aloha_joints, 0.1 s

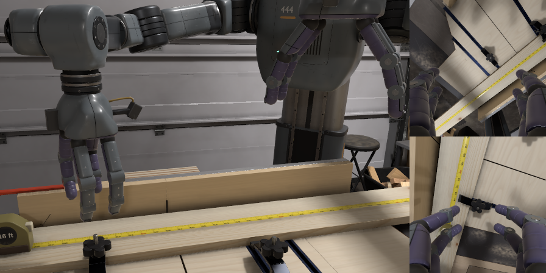R joints 79 20 -72 43 -106 91 138, 790 -94 171, 0 0 -100, 46 89 0, 71, tips 22 -45 176, 22 45 176, -22 44 176, -22 -45 176. L joints 110 49 -98 88 -79 98 -51, 617 243 345, 1 0 -100, 0 -100 0, 151, tips 22 88 176, 22 -88 176, -22 -88 176, -22 88 176. Torso joints 784. Camera 1192 355 449, -83 -48 -29, -50 87 1
[1.918, 0.860, -1.718, 1.541, -1.387, 1.711, -0.897, 1.00, 0.022, 0.088, 0.176, 0.022, -0.088, 0.176, -0.022, -0.088, 0.176, -0.022, 0.088, 0.176, 1.382, 0.350, -1.254, 0.744, -1.843, 1.592, 2.410, 0.47, 0.022, -0.045, 0.176, 0.022, 0.045, 0.176, -0.022, 0.044, 0.176, -0.022, -0.045, 0.176, 0.784]

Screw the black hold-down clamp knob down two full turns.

[1.918, 0.859, -1.717, 1.540, -1.387, 1.711, -0.897, 1.00, 0.022, 0.088, 0.176, 0.022, -0.088, 0.176, -0.022, -0.088, 0.176, -0.022, 0.088, 0.176, 1.420, 0.351, -1.247, 0.744, -1.833, 1.636, 2.411, 0.47, 0.022, -0.045, 0.176, 0.022, 0.046, 0.176, -0.022, 0.045, 0.176, -0.022, -0.045, 0.176, 0.784]
